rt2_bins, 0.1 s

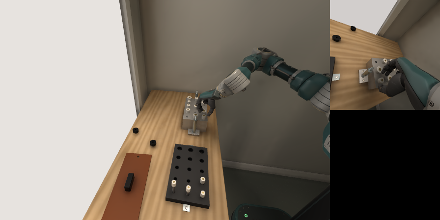R 490 -243 981, 0 -1 -100, 77 -64 0, 31, tips 15 24 124, 24 70 125, 6 70 126, -10 42 65, -22 40 58. Base. Camera 583 391 1439, 13 -80 -59, -99 -15 -1

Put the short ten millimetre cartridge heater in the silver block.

0 128 147 126 127 128 132 172 128 128 128 128 128 128 128 128 128 128 128 128 128 128 128 128 128 128
